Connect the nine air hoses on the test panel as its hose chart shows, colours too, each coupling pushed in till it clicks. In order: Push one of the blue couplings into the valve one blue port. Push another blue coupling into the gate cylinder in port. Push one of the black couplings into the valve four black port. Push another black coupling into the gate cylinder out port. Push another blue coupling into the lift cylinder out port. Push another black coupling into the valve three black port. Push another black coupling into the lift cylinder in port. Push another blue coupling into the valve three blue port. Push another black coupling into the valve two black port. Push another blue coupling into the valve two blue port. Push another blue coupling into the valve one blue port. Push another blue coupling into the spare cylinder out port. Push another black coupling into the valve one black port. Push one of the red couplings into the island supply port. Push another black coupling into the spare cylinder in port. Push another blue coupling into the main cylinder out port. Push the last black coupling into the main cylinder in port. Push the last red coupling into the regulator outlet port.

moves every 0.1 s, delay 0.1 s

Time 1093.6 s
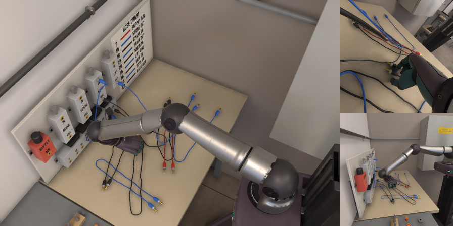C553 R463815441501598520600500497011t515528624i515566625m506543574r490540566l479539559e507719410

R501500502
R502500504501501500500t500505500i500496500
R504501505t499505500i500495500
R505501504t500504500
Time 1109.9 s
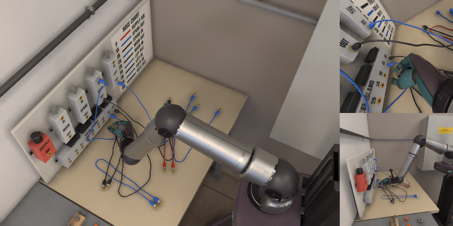C553 R440803459420539546557521580010t515529625i515564625m506544575r490540566l479539559e503703396

R542478477
R545474475i500501500
R543473476
R535476480
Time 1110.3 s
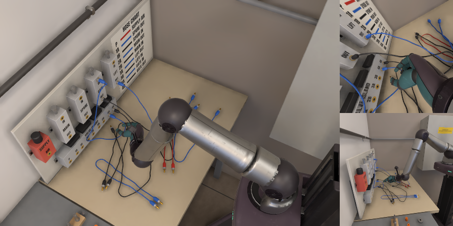C553 R452797453420539546556521580012t515528625i515565625m506544575r490540566l479539559e506694394

R527480485
R516487491
R509493495
hold
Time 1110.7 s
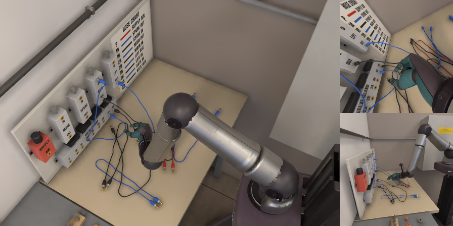C553 R460791448420539546556521580012t515528625i515565625m506544575r490540566l479539559e509685392

hold
R501499500
hold
hold
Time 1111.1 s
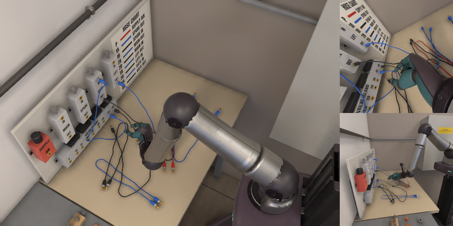C553 R460791448420539546556521580012t515528625i515565625m506544575r490540566l479539559e510684392

hold
hold
hold
hold
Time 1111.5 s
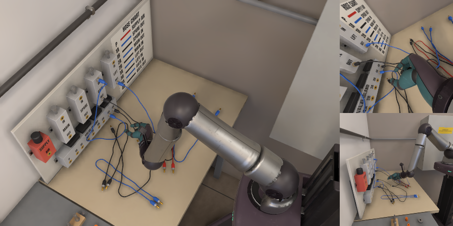C553 R460791448420539546556521580012t515528625i515565625m506544575r490540566l479539559e510684392

hold
hold
hold
hold
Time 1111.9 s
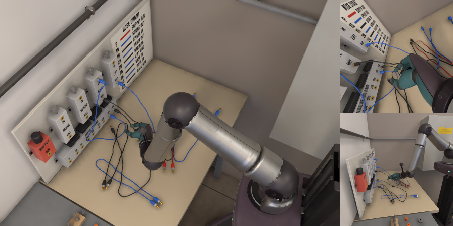C553 R460791448420539546556521580012t515528625i515565625m506544575r490540566l479539559e510684392

hold
hold
hold
hold
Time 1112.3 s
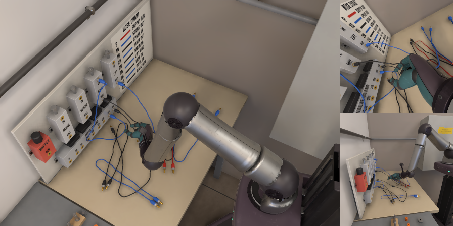C553 R460791448420539546556521580012t515528625i515565625m506544575r490540566l479539559e510684392

hold
hold
hold
hold
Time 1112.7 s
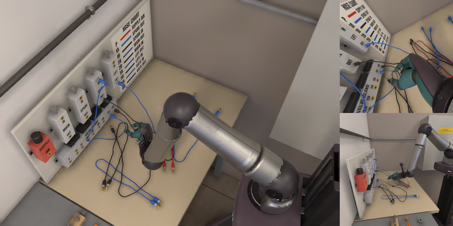C553 R460791448420539546556521580012t515528625i515565625m506544575r490540566l479539559e510684392

hold
hold
hold
hold
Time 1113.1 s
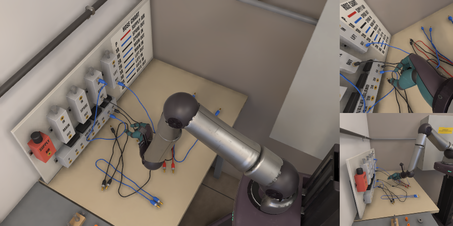C553 R460791448420539546556521580012t515528625i515565625m506544575r490540566l479539559e510684392

hold
hold
hold
hold
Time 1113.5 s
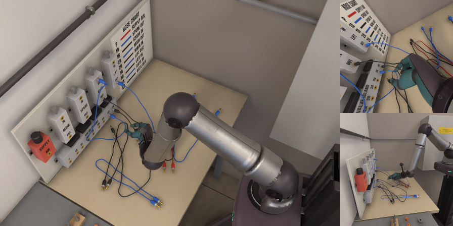C553 R460791448420539546556521580012t515528625i515565625m506544575r490540566l479539559e510684392

hold
hold
hold
hold
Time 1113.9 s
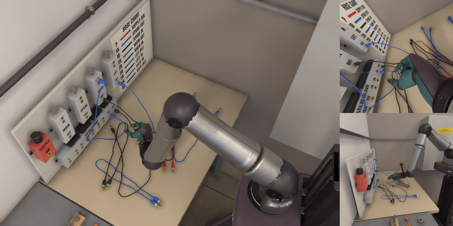C553 R460791448420539546556521580012t515528625i515565625m506544575r490540566l479539559e510684392

hold
hold
hold
hold
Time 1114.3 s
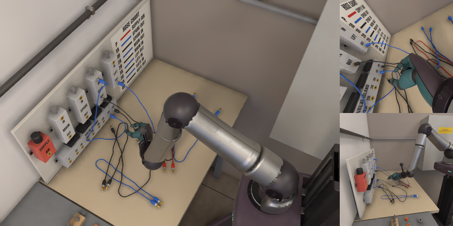C553 R460791448420539546556521580012t515528625i515565625m506544575r490540566l479539559e510684392

hold
hold
hold
hold
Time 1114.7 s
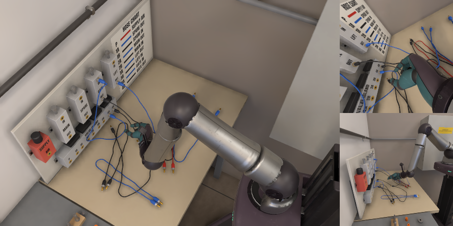C553 R460791448420539546556521580012t515528625i515565625m506544575r490540566l479539559e510684392

hold
hold
hold
hold
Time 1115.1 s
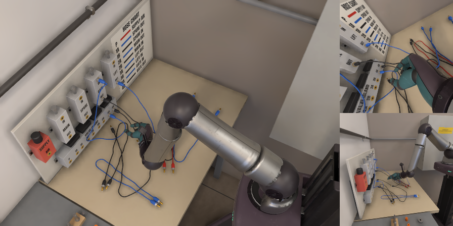C553 R460791448420539546556521580012t515528625i515565625m506544575r490540566l479539559e510684392

hold
hold
hold
hold
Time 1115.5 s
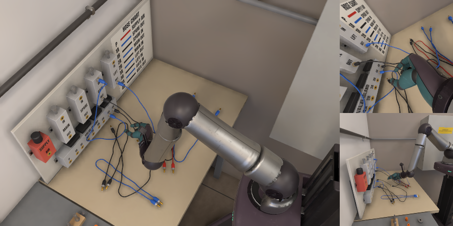C553 R460791448420539546556521580012t515528625i515565625m506544575r490540566l479539559e510684392

hold
hold
hold
hold
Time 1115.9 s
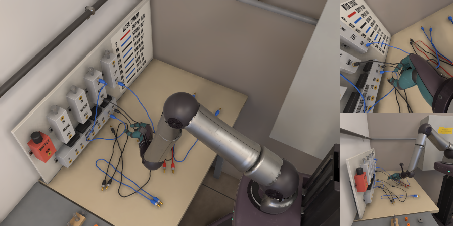C553 R460791448420539546556521580012t515528625i515565625m506544575r490540566l479539559e510684392

hold
hold
hold
hold
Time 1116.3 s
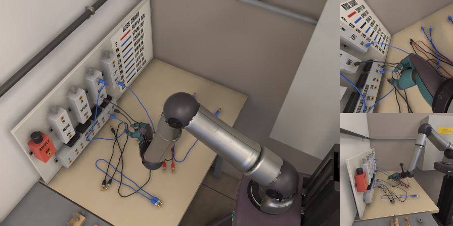C553 R460791448420539546556521580012t515528625i515565625m506544575r490540566l479539559e510684392

hold
hold
hold
hold
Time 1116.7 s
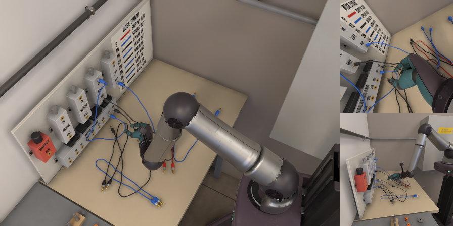C553 R460791448420539546556521580012t515528625i515565625m506544575r490540566l479539559e510684392

hold
hold
hold
hold
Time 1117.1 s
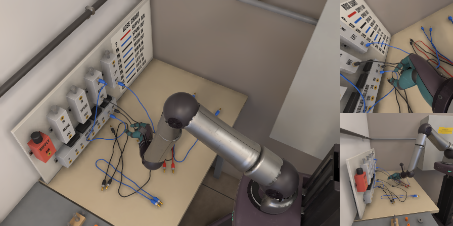C553 R460791448420539546556521580012t515528625i515565625m506544575r490540566l479539559e510684392

hold
hold
hold
hold
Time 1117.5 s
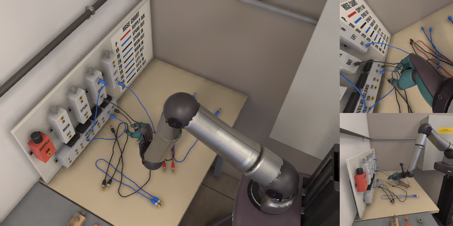C553 R460791448420539546556521580012t515528625i515565625m506544575r490540566l479539559e510684392

hold
hold
hold
hold
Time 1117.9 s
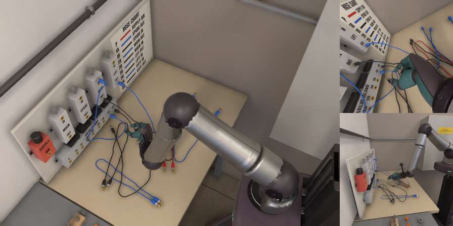C553 R460791448420539546556521580012t515528625i515565625m506544575r490540566l479539559e510684392

hold
hold
hold
hold
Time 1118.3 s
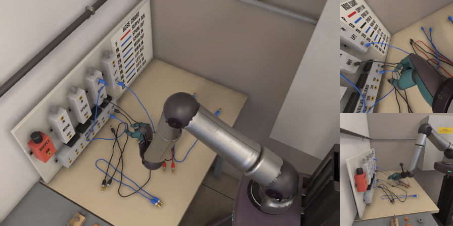C553 R460791448420539546556521580012t515528625i515565625m506544575r490540566l479539559e510684392

hold
hold
hold
hold
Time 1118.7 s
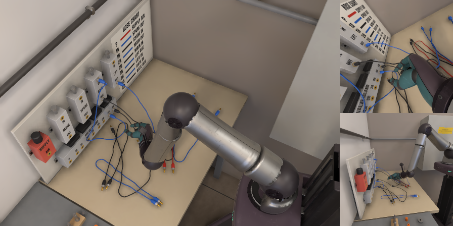C553 R460791448420539546556521580012t515528625i515565625m506544575r490540566l479539559e510684392

hold
hold
hold
hold
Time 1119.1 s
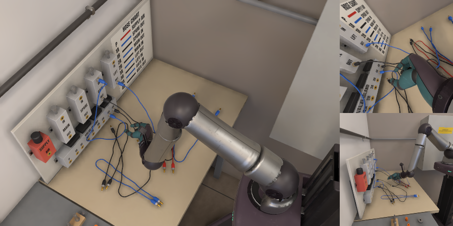C553 R460791448420539546556521580012t515528625i515565625m506544575r490540566l479539559e510684392

hold
hold
hold
hold
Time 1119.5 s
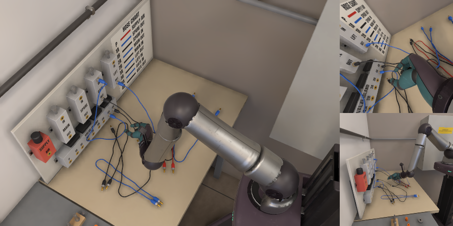C553 R460791448420539546556521580012t515528625i515565625m506544575r490540566l479539559e510684392

hold
hold
hold
hold
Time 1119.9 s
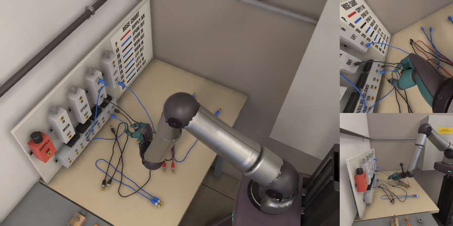C553 R460791448420539546556521580012t515528625i515565625m506544575r490540566l479539559e510684392

hold
hold
hold
hold
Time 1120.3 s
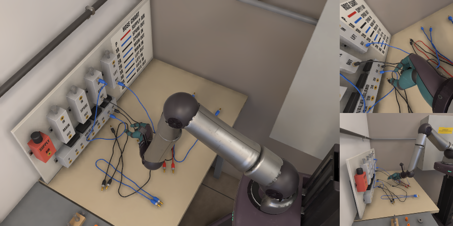C553 R460791448420539546556521580012t515528625i515565625m506544575r490540566l479539559e510684392

hold
hold
hold
hold
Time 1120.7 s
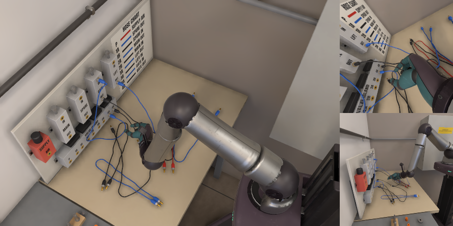C553 R460791448420539546556521580012t515528625i515565625m506544575r490540566l479539559e510684392

hold
hold
hold
hold
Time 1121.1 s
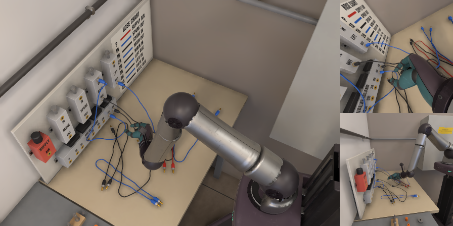C553 R460791448420539546556521580012t515528625i515565625m506544575r490540566l479539559e510684392

hold
hold
hold
hold
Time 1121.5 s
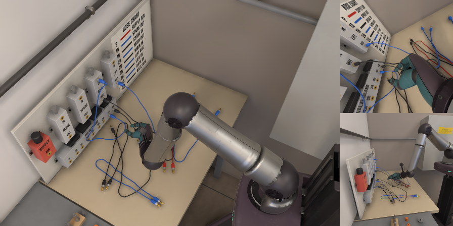C553 R460791448420539546556521580012t515528625i515565625m506544575r490540566l479539559e510684392

hold
hold
hold
hold
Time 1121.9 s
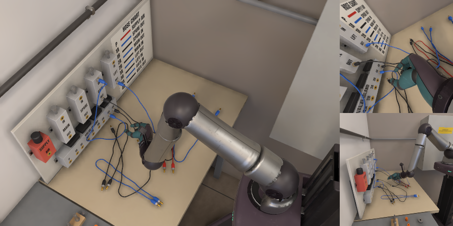C553 R460791448420539546556521580012t515528625i515565625m506544575r490540566l479539559e510684392

hold
hold
hold
R496502501499502497500
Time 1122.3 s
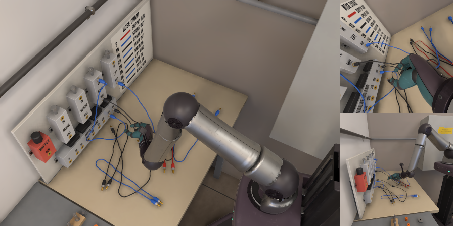C553 R460791448420539546556521580012t515528625i515565625m506544575r490540566l479539559e510684392

R490505504498504495500
R481509507497507491500
R474513509496510487500
R471514510496512485500
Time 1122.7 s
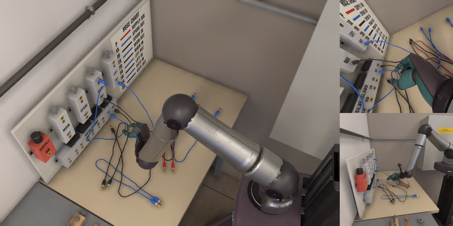C553 R457793450425544549561518577012t515528625i515565625m506544575r490540566l479539559e509686391

R471515510495513484500
R472515510495513483500
R474514510494512483500
R478514509495512484500
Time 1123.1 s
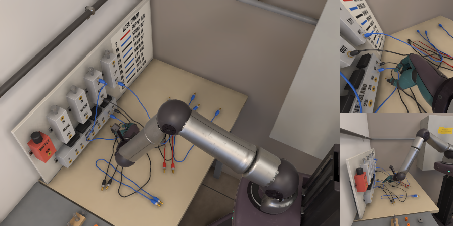C553 R448798453441558556573510567012t515528625i515565625m506544575r490540566l479539559e505693392

R482512508495510486500
R485511506496508489500
R488509505497505493500
R492506504
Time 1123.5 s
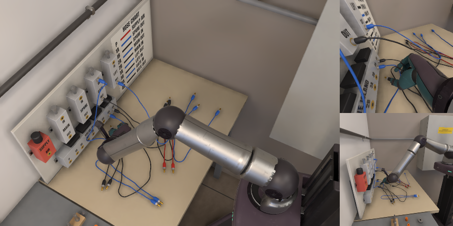C553 R442802456456568559581501559012t515528625i515565625m506544575r490540566l479539559e503704395

hold
hold
hold
R501499500500500500500
